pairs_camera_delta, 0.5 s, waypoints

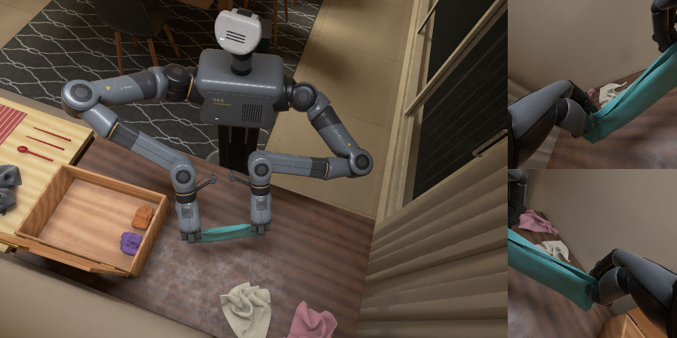R -190 207 1041, -6 57 82, 13 82 -56, 2, tips 20 43 121, 25 61 125, 6 60 125, -13 53 121. L 4 189 1070, -6 57 82, -13 -82 56, 0, tips 17 -42 121, 25 -59 125, 6 -58 124, -13 -53 121. Base. Camera 2074, 8 -45 -89

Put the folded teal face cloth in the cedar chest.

R: position x=+0 y=-11 z=+2 rotation rx=-0.5 ry=-0.1 rz=+0.0 grip=-2 thumb thumb_x=+1 thumb_y=+22 thumb_z=-11 index index_x=-2 index_y=-20 index_z=-8 middle middle_x=+0 middle_y=-10 middle_z=-4 ring ring_x=+0 ring_y=+1 ring_z=+0 | L: position x=+1 y=-9 z=+2 rotation rx=-0.5 ry=-0.1 rz=+0.0 thumb thumb_x=+4 thumb_y=-24 thumb_z=-12 index index_x=-2 index_y=+18 index_z=-8 middle middle_x=+0 middle_y=+7 middle_z=-3 ring ring_x=+0 ring_y=+0 ring_z=+0 | base forward=+9 left=+0 turn_left=-3.7
